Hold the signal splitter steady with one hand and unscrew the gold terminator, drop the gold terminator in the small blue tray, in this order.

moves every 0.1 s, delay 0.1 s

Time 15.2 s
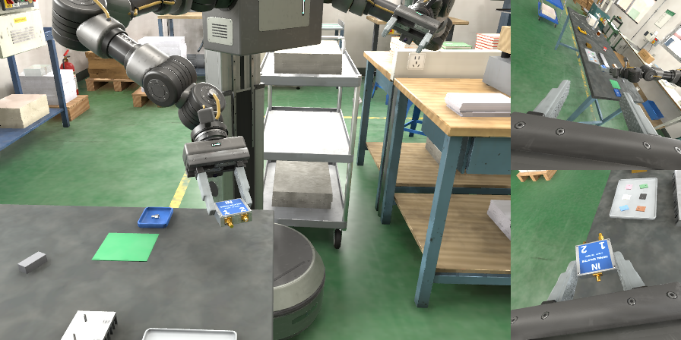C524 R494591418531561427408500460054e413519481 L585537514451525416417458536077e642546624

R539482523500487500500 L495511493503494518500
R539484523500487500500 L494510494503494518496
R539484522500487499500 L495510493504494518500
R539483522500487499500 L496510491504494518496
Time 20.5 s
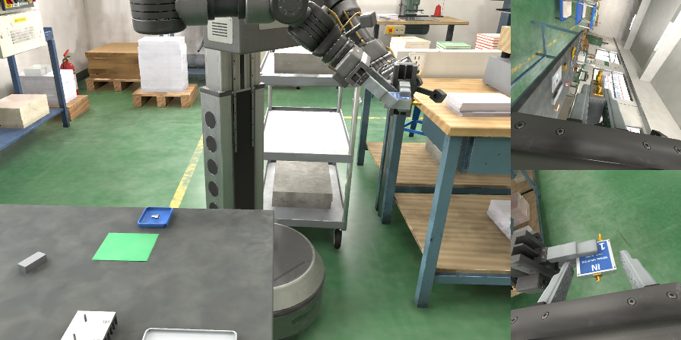C524 R569557467577560479474500403072e455513466 L574558464474500403500400500019e599571592

R489491504
R482485506
R479484506500500499492 L500499500501500503500
R480487505499500496500 L500499500502500508500
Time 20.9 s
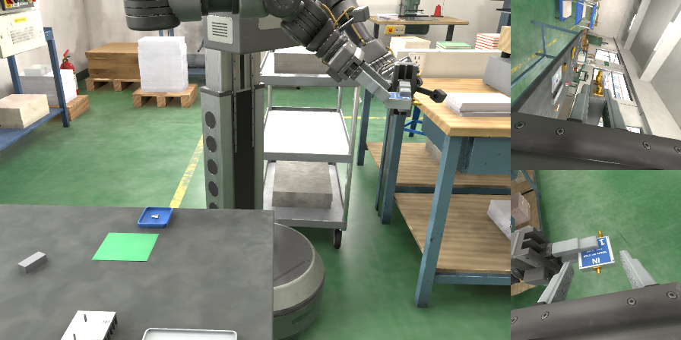C524 R564553468577560479474500403072e448510467 L574558464474500403500400500019e599571592

R485493503498500493485 L500500500505500518500
R491500500497500490500 L500500500508500530500
R496505499497499487493 L500499500511500540500
R497506498496499485500 L500500500513500546500
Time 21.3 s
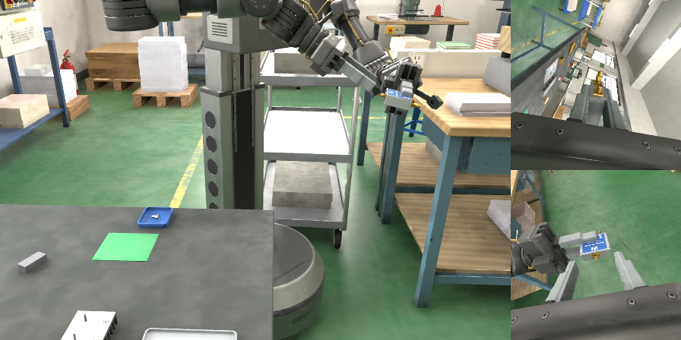C524 R559551469583551478474500403050e438515470 L574558464474500403532406492019e593574592

R497506498496500484493 L500500500514500549500
R497507498496500484500 L499500501514500551500
R497507498496500484493 L500499501514500551500
R496507498495500484500 L501499500514500551500e480506495
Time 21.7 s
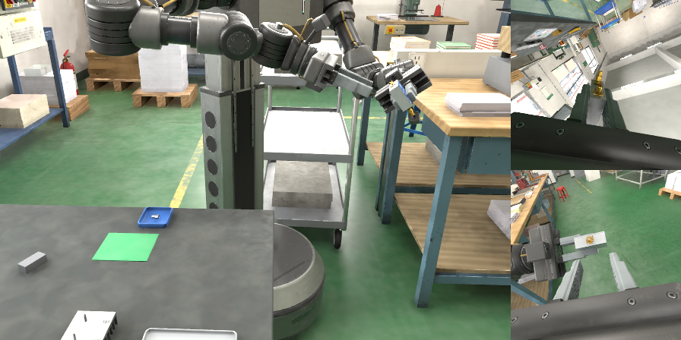C524 R557554468592531476475500403036e430526474 L574558464474500403585452477019e583577590

R496507497495501485494 L500500500514500550500e491504497
R497507497496501485500 L500500500514500551500e499502499
R499505498496500486496 L500499500513500551500e498500500
R502505498497500489500 L501499501513500551500e498500500
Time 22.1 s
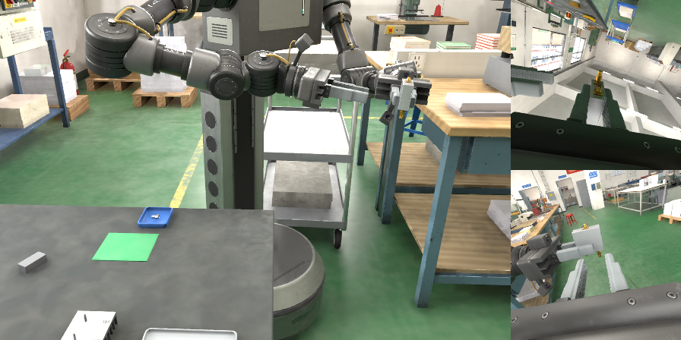C524 R556556467596509474474500403025e428536477 L574558464474500403593526475019e580578589

R506503498498500492496 L500499501514500551500e499500500
R510502497 L500500500514500551500e502500500
R512501497 L500500500513500549500e501500500
R513500497 L501500500513500547500e500500500
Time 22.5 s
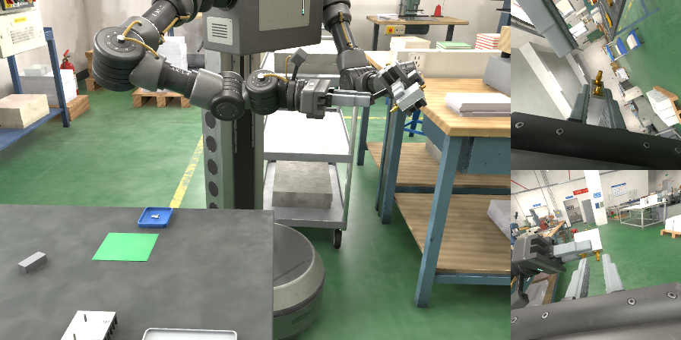C524 R559558466597500474474500403021e432541478 L574558464474500403551585486019e580578589

R511500498 L500499501511500539500e501500500
R508500499 L500499501508500528500
R504499499 L500499500504500516500e499500500
hold
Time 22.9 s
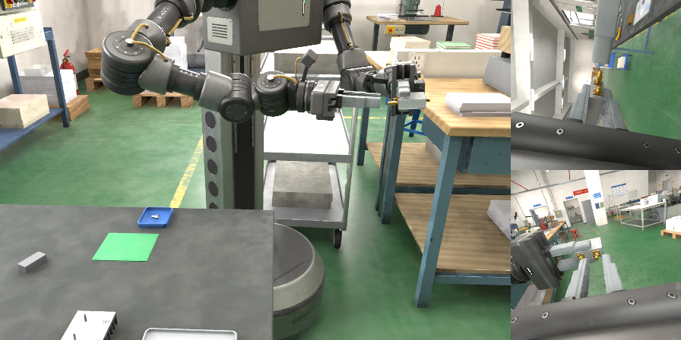C524 R563558465597500474474500403021e435542477 L574558464474500403504600499019e580578589

L500500500500500502500
hold
hold
R500500500521500494495e501500500 L500499501
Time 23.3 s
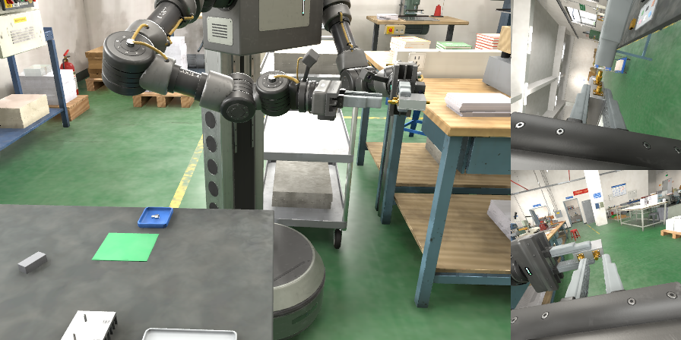C524 R563558465597500474474500403021e435542477 L574558464474500403500600500019e580578589

R500500500543500488500
R500500501554500485500
R500500501555500485500
R500500501556500485500e499502501
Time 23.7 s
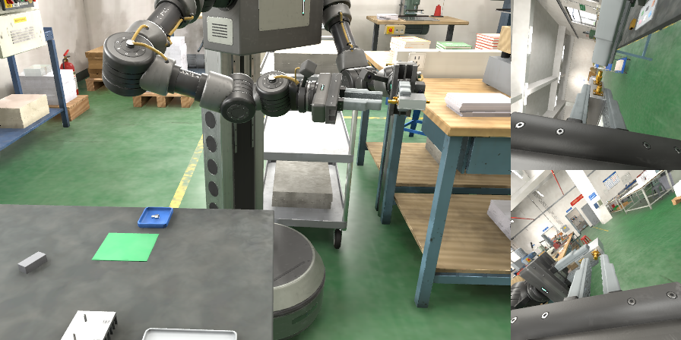C524 R563558465597500474479557421016e435543478 L574558464474500403500600500019e580578589

R500499500555500485500
R500499500555500485500
R500500500555500484500
R500500500555500484500
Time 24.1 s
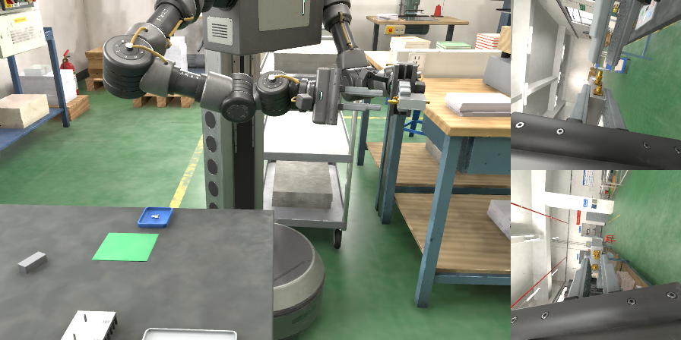C524 R563558465597500474497599486016e434545478 L574558464474500403500600500019e580578589

R500500500555499485500e499503502
R500499500556499485500
R499499500555500485500
R499500501555500485500
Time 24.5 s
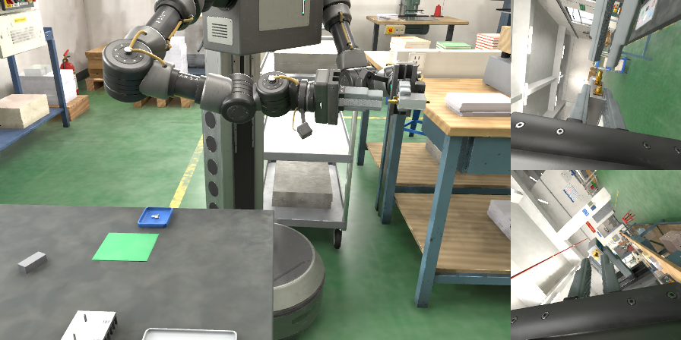C524 R563558465597499474517578561016e434547480 L574558464474500403500600500019e580578589

R500500501555500485500e499502501
R500500501555499485500
R500499500555499485500
R500500500555500485500
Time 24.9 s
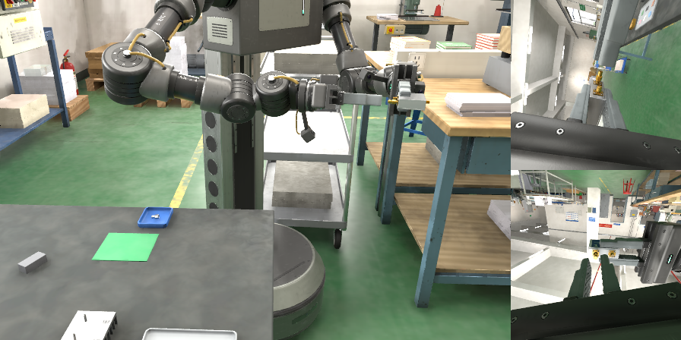C524 R563558465597499474526507596016e433548481 L574558464474500403500600500019e580578589

R500500500555500485500
R500500501556500485500
R500500500555499485500e500503502
R500500500555500485500
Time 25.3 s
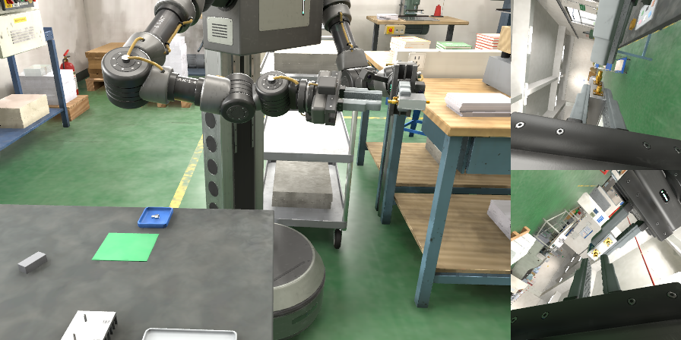C524 R563558465597500474519432571016e433551482 L574558464474500403500600500019e580578589

R500499500551500486500
R500500501533500491500
R500499500513500496500
hold
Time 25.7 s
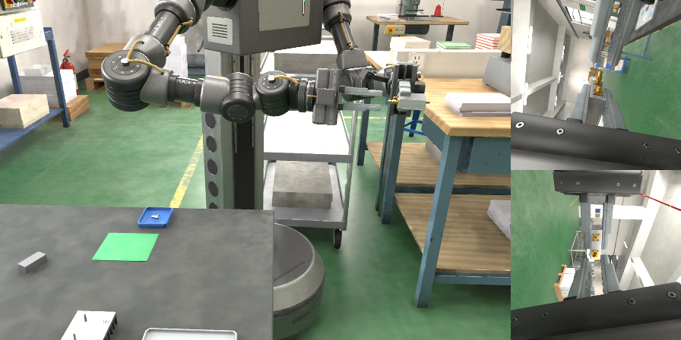C524 R563558465597500474505402521016e433552483 L574558464474500403500600500019e580578589

hold
R500500501500500500500
R502500500
R505500499
R509500498
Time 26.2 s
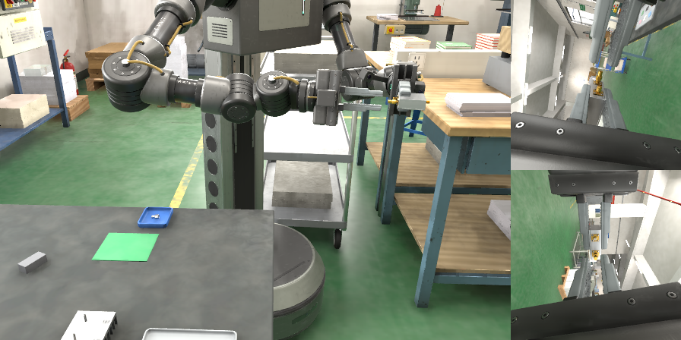C524 R564558465597500474505402520016e434552483 L574558464474500403500600500019e580578589

R513500497
R514500497
R511500497
R507500499
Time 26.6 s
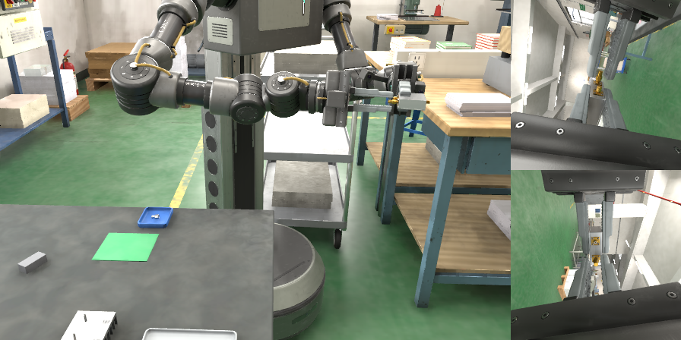C524 R569558463597500474505402520016e438554482 L574558464474500403500600500019e580578589

hold
hold
R500500500500500500484
hold
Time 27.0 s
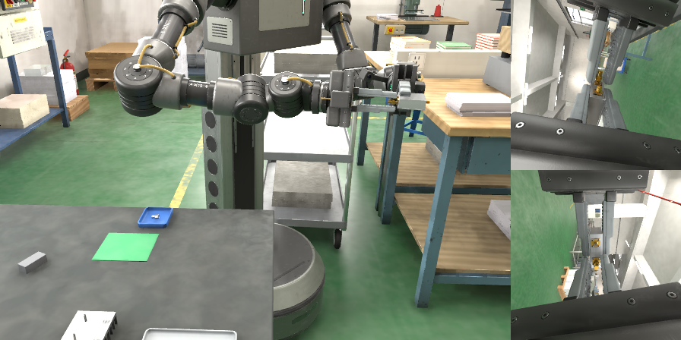C524 R569558463597500474505402520014e439555482 L574558464474500403500600500019e580578589

hold
hold
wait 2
R500500501478500506500e500494496
R500500501457500512500
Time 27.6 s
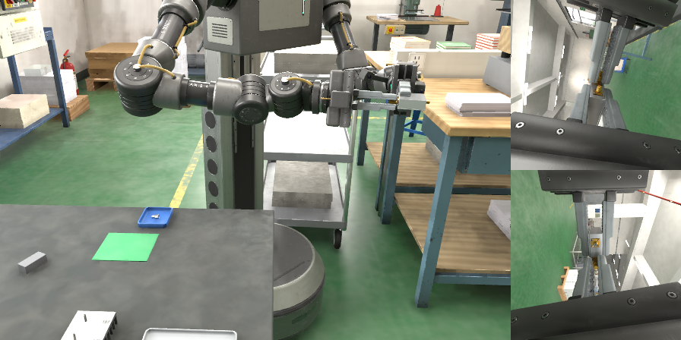C524 R570558463597500474506403522008e439554482 L574558464474500403500600500019e580578589

R500500500447500515500
R500500500447500515500
R500500500445500515500
R500500500445500515500e501491495
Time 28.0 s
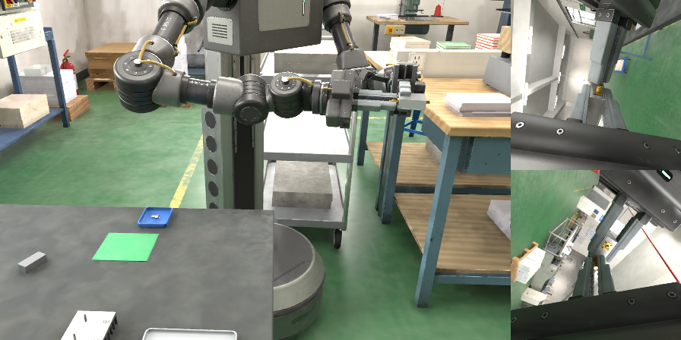C524 R570558463597500474521447582008e440551480 L574558464474500403500600500019e580578589

R500500500445501515500
R500500501445501515500
R500500501446500515500
R500499501446500515500e501491495
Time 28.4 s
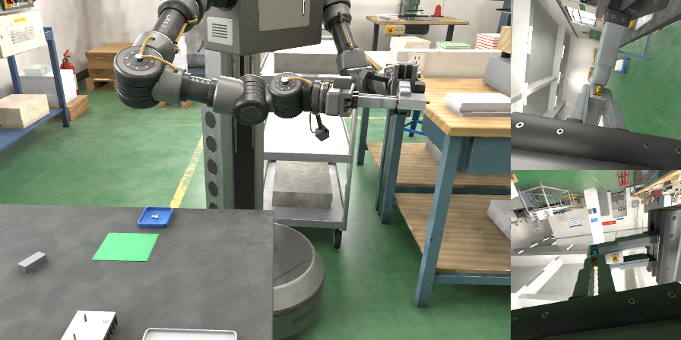C524 R569558463597500474525525594007e440548478 L574558464474500403500600500019e580578589

R500500501446500515500
R500500501446500515500
R500500501446500515500
R499500501445500515500
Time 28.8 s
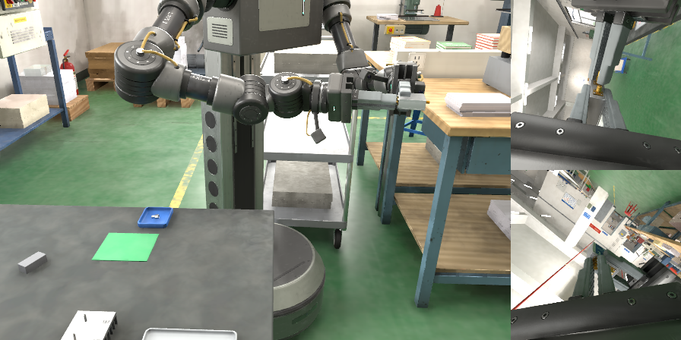C524 R569558463597500474513587548007e441546477 L574558464474500403500600500019e580578589

R499500501445500515500e502492496
R499500501446500515500
R500500501446500515500
R500500501446500515500
